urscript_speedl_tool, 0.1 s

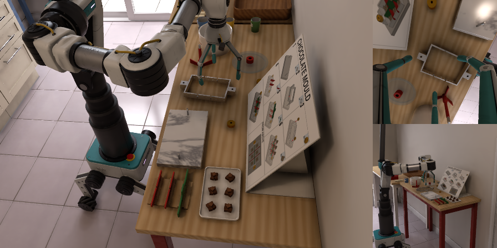R 52 765 946, 0 100 0, -92 0 39, 138, tips 0 -76 199, 65 37 200, -65 37 200. Base. Camera 847, -6 74 67, 100 8 0

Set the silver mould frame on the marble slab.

speedl(in_tool([0.011, 0.007, 0.068, -0.06, -0.01, -0.11]), a=5)
rq_move(51)
set_thumb([0.000, 0.000, 0.000])
set_index([0.000, 0.000, 0.000])
set_middle([0.000, 0.000, 0.000])
set_base([0.000, 0.000, 0.00])
